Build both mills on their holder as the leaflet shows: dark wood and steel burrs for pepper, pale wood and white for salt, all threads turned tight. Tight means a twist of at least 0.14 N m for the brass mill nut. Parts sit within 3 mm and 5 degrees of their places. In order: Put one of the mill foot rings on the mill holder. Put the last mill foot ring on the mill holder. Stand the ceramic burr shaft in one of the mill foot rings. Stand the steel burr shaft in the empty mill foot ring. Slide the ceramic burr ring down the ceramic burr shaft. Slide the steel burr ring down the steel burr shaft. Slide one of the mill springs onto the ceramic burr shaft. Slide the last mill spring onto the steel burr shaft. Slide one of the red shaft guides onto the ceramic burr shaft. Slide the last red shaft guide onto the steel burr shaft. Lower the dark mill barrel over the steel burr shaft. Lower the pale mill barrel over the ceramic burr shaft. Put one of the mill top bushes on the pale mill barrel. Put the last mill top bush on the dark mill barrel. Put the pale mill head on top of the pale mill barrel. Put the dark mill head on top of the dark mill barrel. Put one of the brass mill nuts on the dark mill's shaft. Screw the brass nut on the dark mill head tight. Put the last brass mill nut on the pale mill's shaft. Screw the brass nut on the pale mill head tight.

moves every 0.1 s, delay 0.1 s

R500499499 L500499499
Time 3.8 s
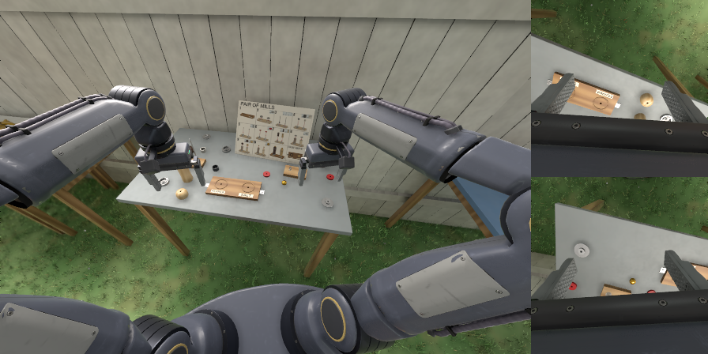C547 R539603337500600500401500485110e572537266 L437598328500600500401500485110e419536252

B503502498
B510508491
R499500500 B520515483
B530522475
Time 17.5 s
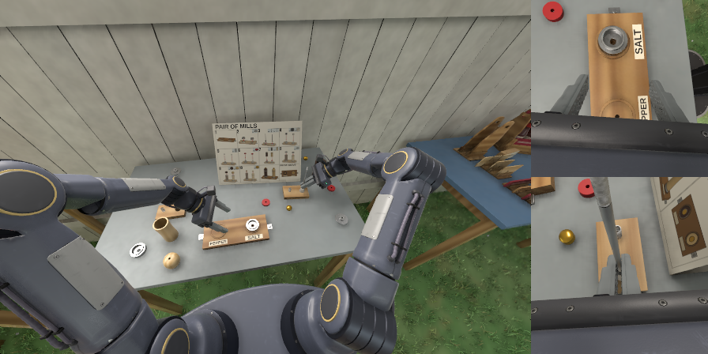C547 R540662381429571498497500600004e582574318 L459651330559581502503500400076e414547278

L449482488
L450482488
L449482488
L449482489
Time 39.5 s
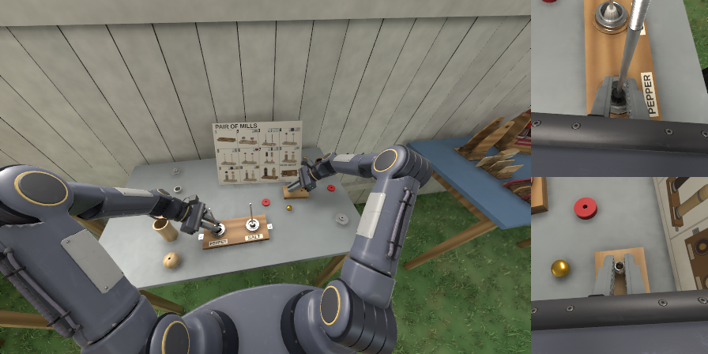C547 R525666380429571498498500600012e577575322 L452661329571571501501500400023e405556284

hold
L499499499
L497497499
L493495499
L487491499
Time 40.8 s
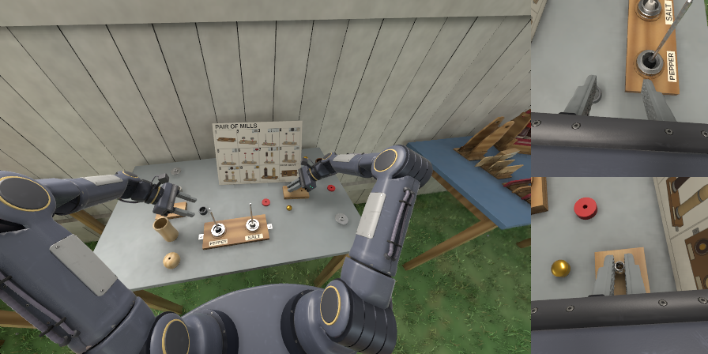C547 R525666380429571498498500600012e577575322 L426647344569571512517500401056e402554279

L460507537500489500500
L460510537501489500500
L459511537501488500500
L460510536500489500500
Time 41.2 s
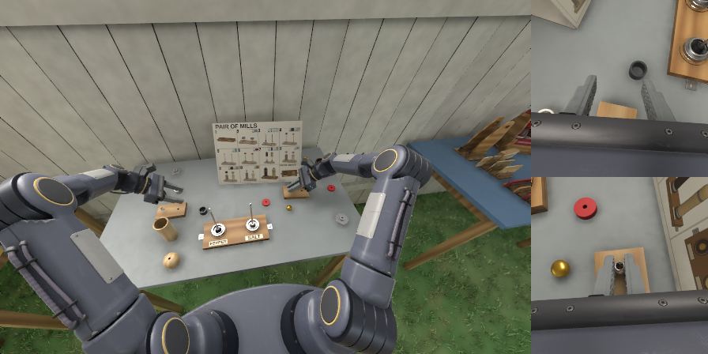C547 R525666380429571498498500600012e578575321 L409651360567571523533500406056e398563287

L460510537500489500500
L464510534501490500500
L468509530501490500500
L476506522501492500500
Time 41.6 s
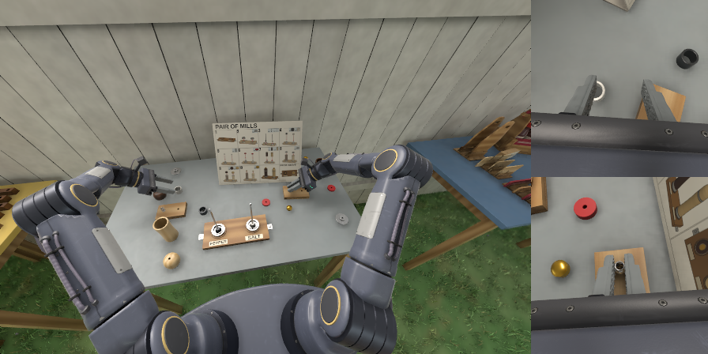C547 R525666380429571498498500600012e578575321 L392655376563571533547499412056e393578296

L485504513
L494501506501498501500
hold
hold
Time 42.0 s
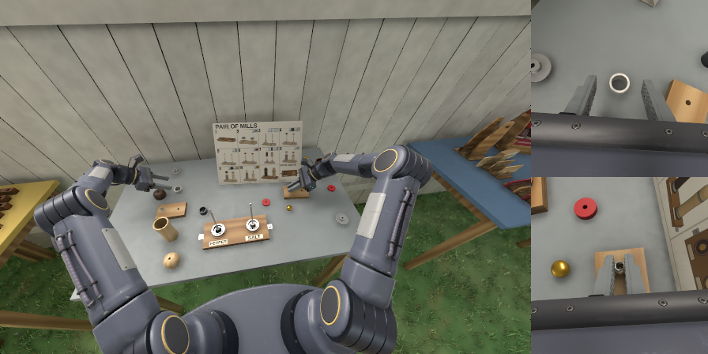C547 R525666380429571498498500600012e578575321 L386657381560571537552500415056e392586299

L500499499500500500500
hold
hold
L503504500
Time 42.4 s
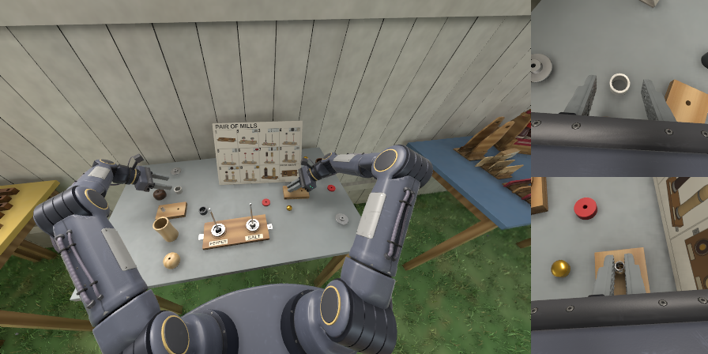C547 R525666380429571498498500600012e578575321 L386657381560571537552500415056e392586299

L506510501
L508517502
L510521503
L510520503
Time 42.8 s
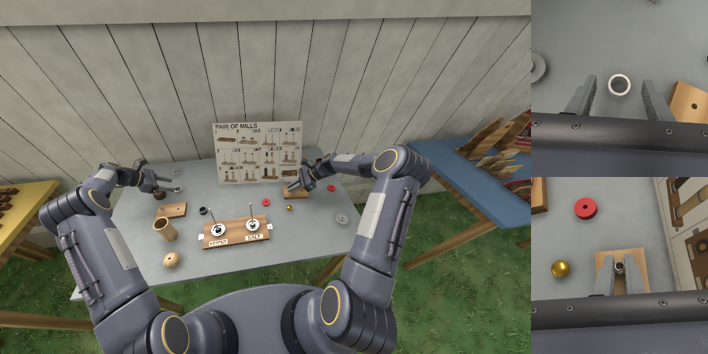C547 R525666380429571498498500600012e578575321 L389663382560571537552500415056e392588300

L507514503
L505510502
L504505501
L502502500
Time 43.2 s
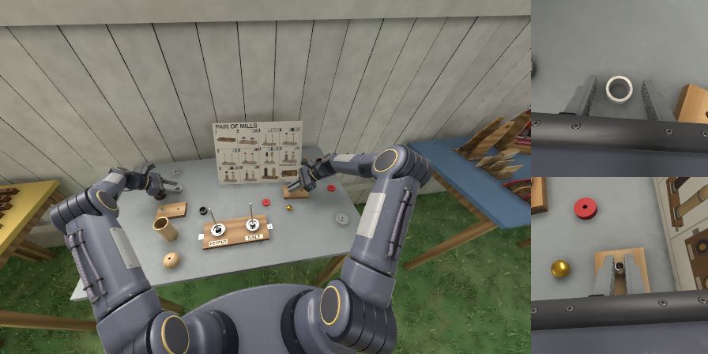C547 R525666380429571498498500600012e578575321 L391669384560571537552500415056e392591302

L501500499
hold
L500499499500500500460
L500499499500500500460
L500499499500500500460
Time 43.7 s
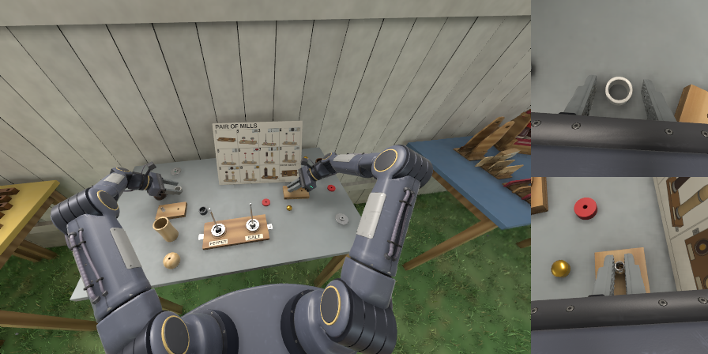C547 R525666380429571498498500600012e578575321 L392669384560571537552500415056e392592302

L500499499500500500460
L501499499500500500466
hold
hold
L500499499
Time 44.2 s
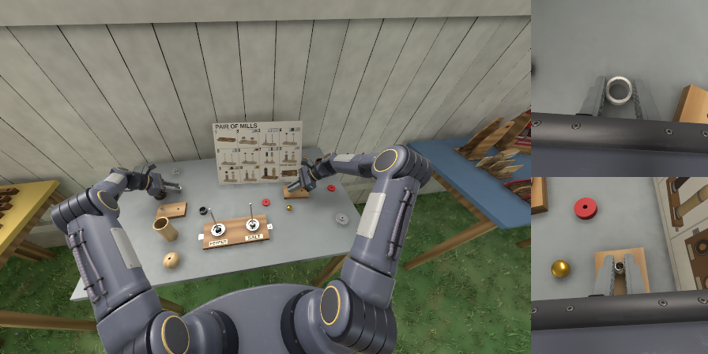C547 R525666380429571498498500600012e578575321 L392669384560571536552500415033e393592302

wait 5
L501496499
L501491498
L502482497500501500500
L505474496500503500500
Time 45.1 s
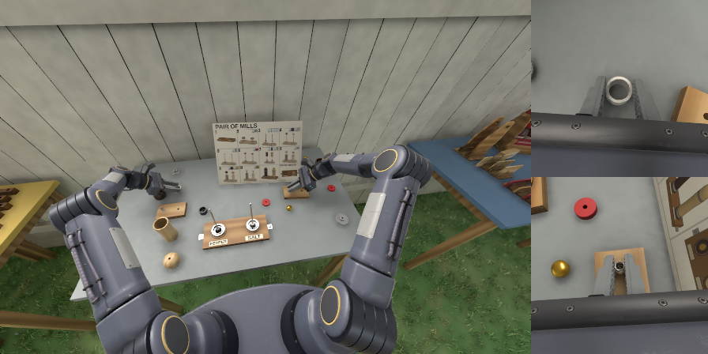C547 R525666380429571498498500600012e578575321 L392667384561571536552500415033e393591302

L511465494500506500500
L516458491500508500500
L521453488500511500500
L524452486500513500500
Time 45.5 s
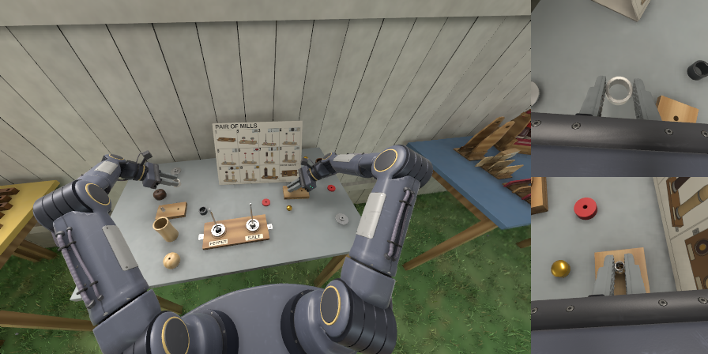C547 R525666380429571498497500600012e578575321 L397651381564571531543500410033e395582300

L524452486500514500500
L525449486500515499500
L525450485500514499500
L526452485500514500500
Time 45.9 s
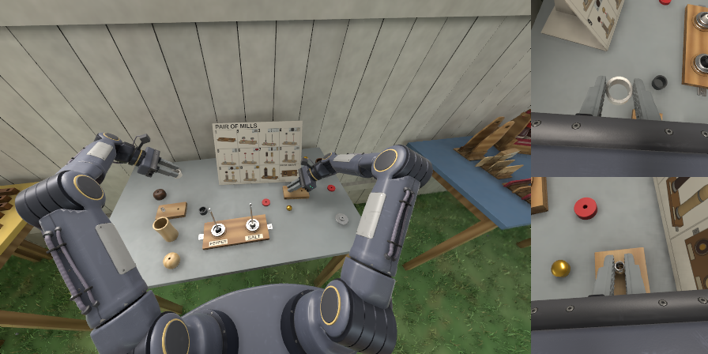C547 R525666380429571498498500600012e578575321 L408630375569571517523500403033e400572297

L529461483500514500500
L534468481500514500500
L540481478500514500500
L545491475500514499500
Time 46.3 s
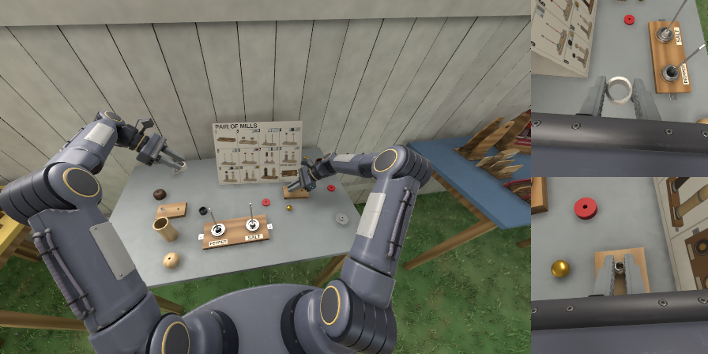C547 R525666380429571498497500600012e577575321 L421614368570571503503500400033e406563294

L548496473499514500500
L548498474499513500500
L548499474500513500500
L548499473500514500500
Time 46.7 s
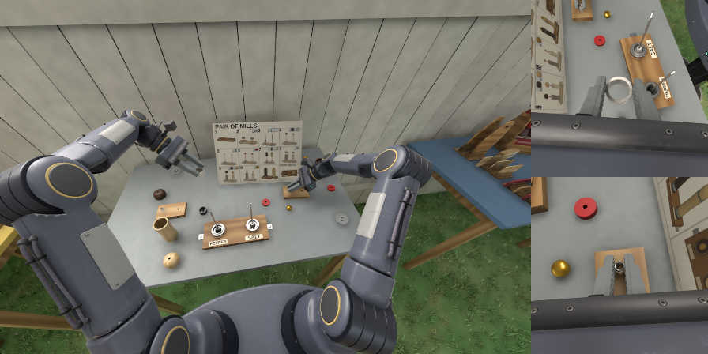C547 R525666380429571498497500600012e577575321 L442613357569571487482499402033e412555289

L548499473500514500500
L550500473500514500500
L548499474500513499500
L546499474500513499500
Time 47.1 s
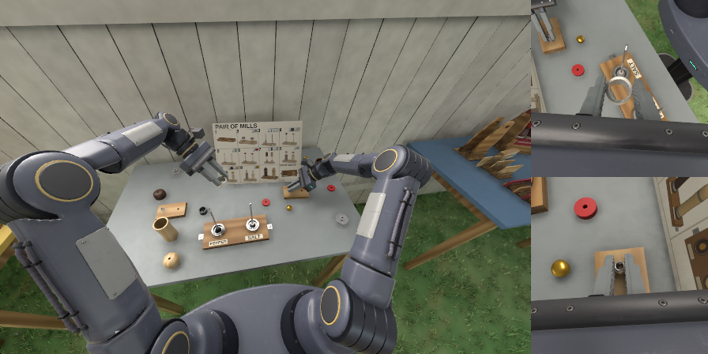C547 R525666380429571498498500600012e577575321 L464613345565571473462500408033e418550286

L543502475500513500500
L541508477500513500500
L530518483500510500500
L518528489500507500500
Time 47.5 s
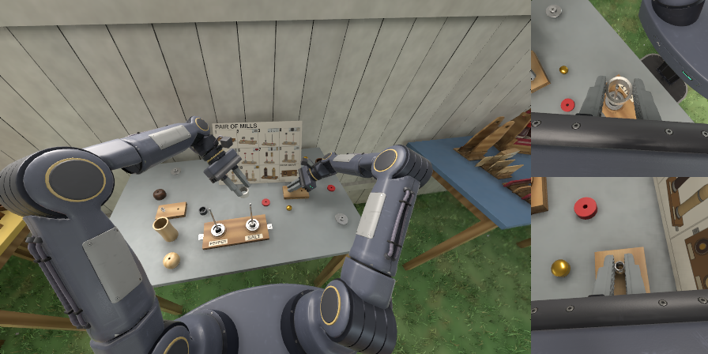C547 R525666380429571498498500600012e577575322 L482616336559571461445500417033e425549287

L507536494
L502542497
L499545499
L498545499
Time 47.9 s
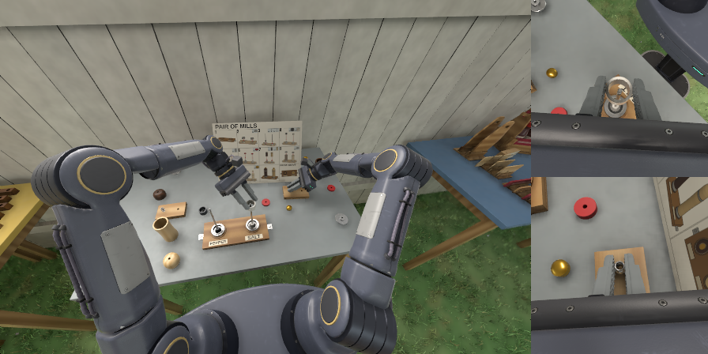C547 R525666380429571498498500600012e577575321 L486632334557570458441499419033e427552293

L498543499
L499541499
L500535499
L499528499
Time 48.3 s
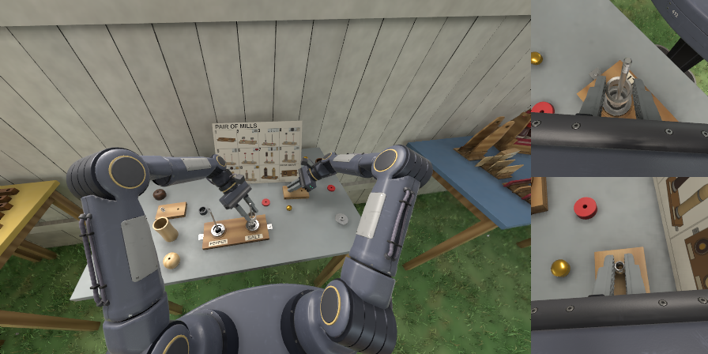C547 R525666380429571498498500600012e577575321 L486651334557570458441499419033e427560301

L499518499
L500509499
L500502499
hold
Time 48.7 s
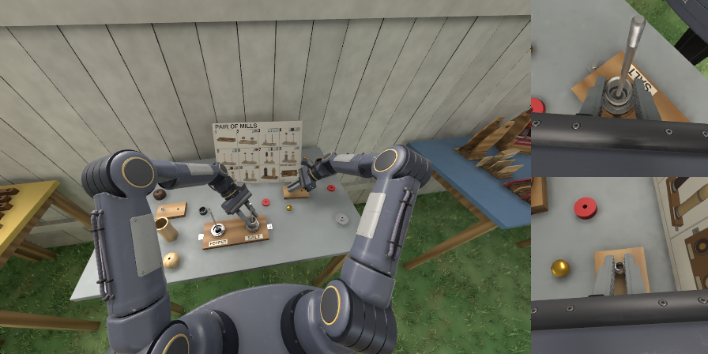C547 R525666380429571498498500600012e577575321 L486658334557571458442500419033e427564305

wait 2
L499500499
L499501499
L499502499
L500503499
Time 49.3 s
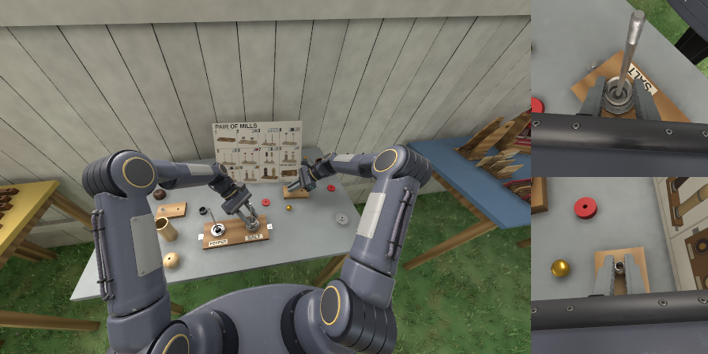C547 R525666380429571498498500600012e577575321 L485659334557571458441500419033e427564305

L500503499
L500503499
L499503499
L499502499
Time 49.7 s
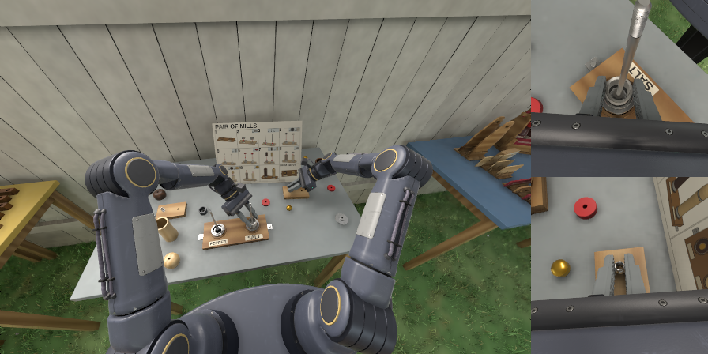C547 R525666380429571498498500600012e577575321 L486660334557571458441499419033e428565306

L499501499
hold
L499502499
hold
hold
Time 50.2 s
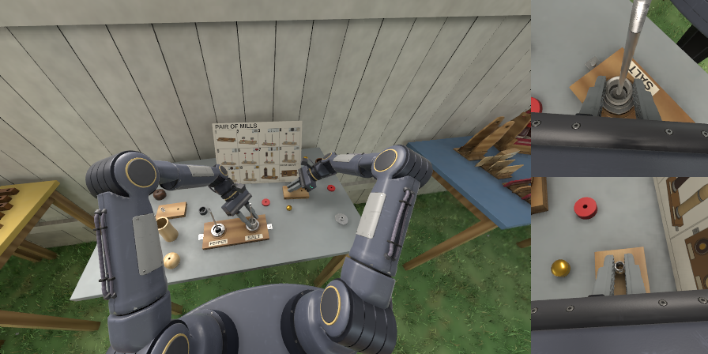C547 R525666380429571498498500600012e577575322 L486661334558570458442500419033e427566306

L500500499
L500499499
R500499499 L499497499
L499496499
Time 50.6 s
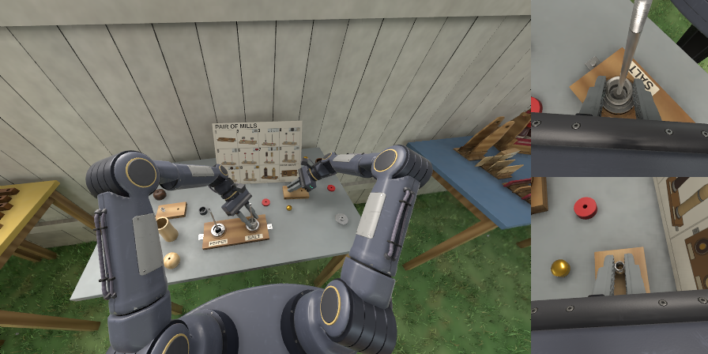C547 R525666380429570498498500600012e577575321 L486661334557571458441500419033e427566306

hold
hold
L500500499
L499502499
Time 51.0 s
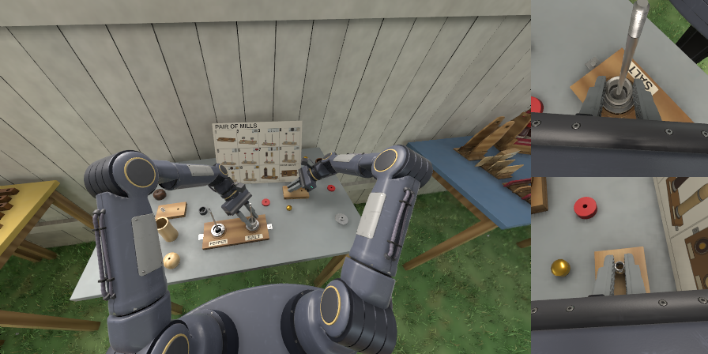C547 R525666380429571498498500600012e577575321 L485660334557571458442500419033e427565306

L499502499
L499502499
L500501499
L500501499
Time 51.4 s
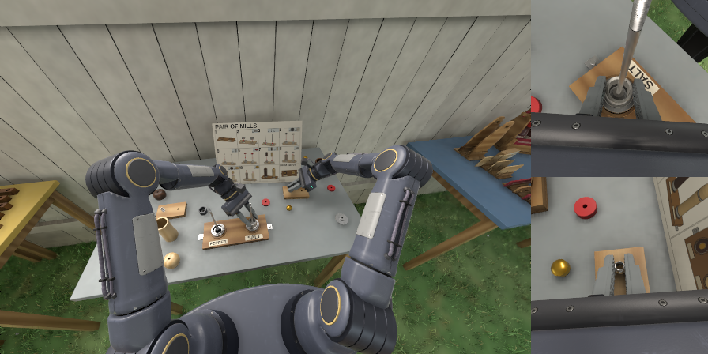C547 R525666380429571498498500600012e577575321 L485661334557571458442499419033e427566306

hold
hold
hold
L499501499
L499502498
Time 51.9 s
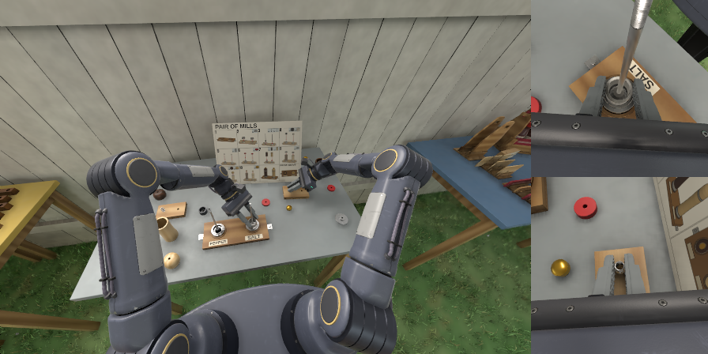C547 R525666380429571498498500600012e577575321 L485661334557571458442500419033e428566306

L499504498
L499504499
L499504499
L499503499
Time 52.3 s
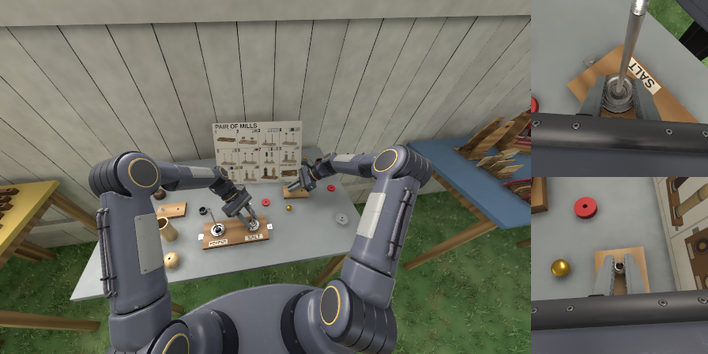C547 R525666380429571498498500600012e577575321 L485663334557571458442500419033e427567307

L500502499
hold
hold
hold
L499500499500501500513
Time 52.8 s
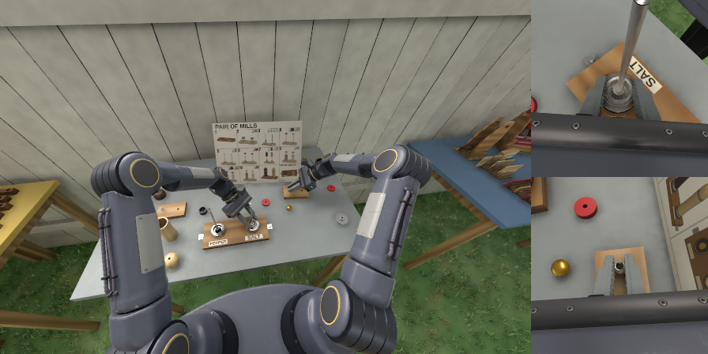C547 R525666380429571498498500600012e577575321 L485664334557571458442499419033e428568307

hold
hold
L500499499
L499498499
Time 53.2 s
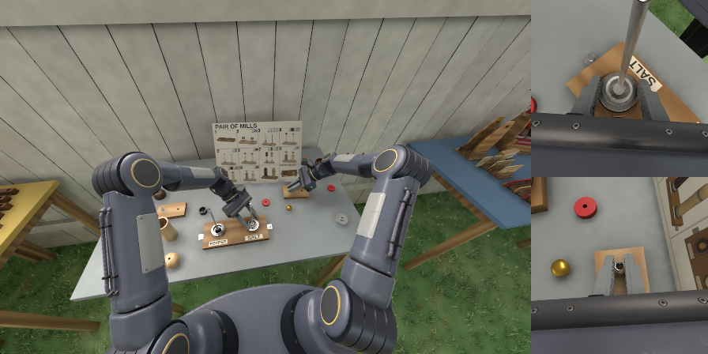C547 R525666380429571498498500600012e577575321 L485664334557571458441499419046e428568308

L497496501
L493492503
L489489506
L483487509500499500510
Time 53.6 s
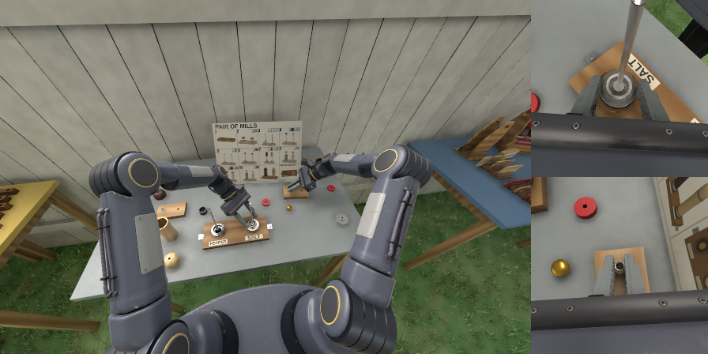C547 R525666380429570498498500600012e577575321 L483661336557571458441499419046e427567307

L477487511500498500500
L469489513501497499500
L462493513500496499500
L456496513500495500500
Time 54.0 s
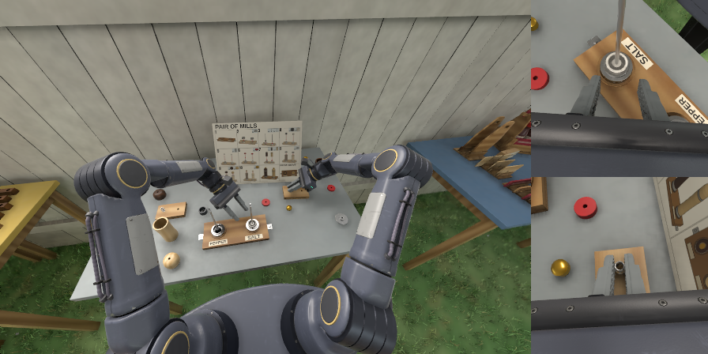C547 R525666380429570498498500600012e577575321 L472657341559571460444500417053e423566305

L455498513500494500500
L452499514500493500500
L452500514500494500500
L452500513500494500500
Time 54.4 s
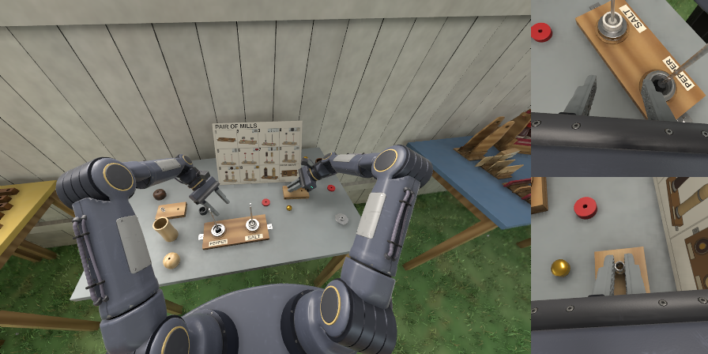C547 R525666380429571498498500600012e577575321 L452656347562570466452500412056e415568303

L453500513500493500500
L456500512500494500500
L460500511500495500500
L468499509500495500500
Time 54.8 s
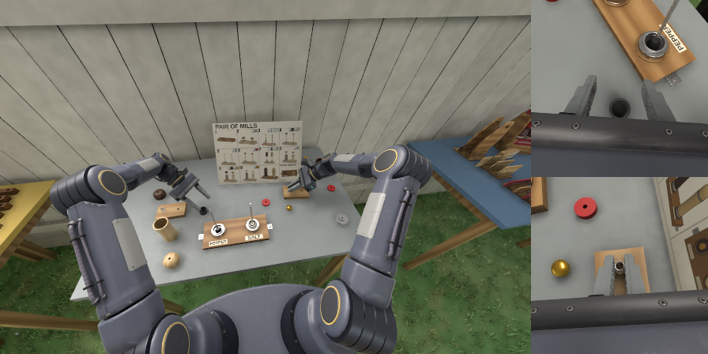C547 R525666380429571498498500600012e578575321 L432657353565570472460500408056e407574303

L479499505
L489499502500499501500
hold
hold
